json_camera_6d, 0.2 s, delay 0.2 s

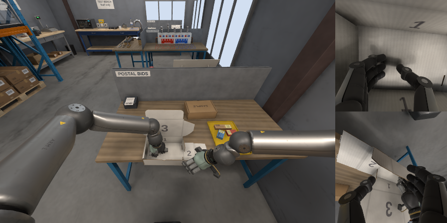R 132 264 639, -33 44 83, -71 46 -53, 72, tips 0 -46 145, 23 44 147, 0 44 146, -23 44 146. L -56 269 783, 3 60 80, 100 -3 -2, 23, tips 0 21 145, 23 -21 146, 0 -20 146, -23 -20 146. Base. Camera 746, 0 -75 -66
{"right": {"position": [0.132, 0.264, 0.639], "rotation": [0.616, 0.771, -0.160, -0.713, 0.460, -0.529], "gripper": 0.072, "thumb": [0.000, -0.046, 0.145], "index": [0.023, 0.044, 0.147], "middle": [0.000, 0.044, 0.146], "ring": [-0.023, 0.044, 0.146]}, "left": {"position": [-0.056, 0.269, 0.783], "rotation": [-0.007, -0.799, 0.602, 0.999, -0.027, -0.023], "gripper": 0.023, "thumb": [0.000, 0.021, 0.145], "index": [0.023, -0.021, 0.146], "middle": [0.000, -0.020, 0.146], "ring": [-0.023, -0.020, 0.146]}, "base": [0.000, 0.000, 0.000]}

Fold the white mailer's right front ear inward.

{"right": {"position": [0.126, 0.294, 0.640], "rotation": [0.353, 0.896, -0.270, -0.887, 0.228, -0.402], "gripper": 0.071, "thumb": [0.000, -0.046, 0.144], "index": [0.023, 0.044, 0.147], "middle": [0.000, 0.043, 0.146], "ring": [-0.023, 0.043, 0.146]}, "left": {"position": [-0.057, 0.279, 0.790], "rotation": [-0.010, -0.805, 0.594, 0.999, -0.036, -0.033], "gripper": 0.024, "thumb": [0.000, 0.022, 0.145], "index": [0.023, -0.021, 0.146], "middle": [0.000, -0.020, 0.146], "ring": [-0.023, -0.036, 0.151]}, "base": [0.000, 0.000, 0.000]}
